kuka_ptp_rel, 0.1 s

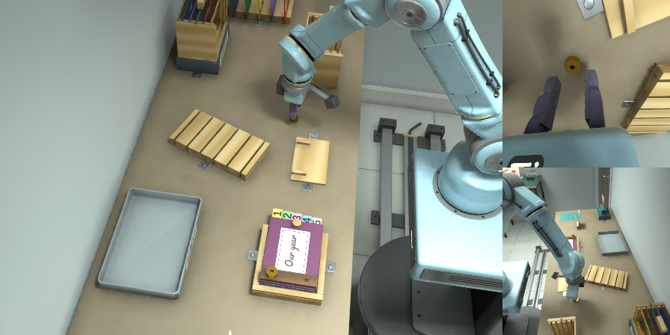R joints -5 31 -25 118 12 41 -36, 484 -110 848, 0 0 -100, 19 98 0, 32. Torso joints 444. Camera 474 866 1859, 7 -62 -78, -99 -14 3

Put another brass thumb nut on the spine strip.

PTP_REL {A1 0.23, A2 -0.06, A3 0.13, A4 0.02, A5 -0.04, A6 -0.02, A7 -0.40}
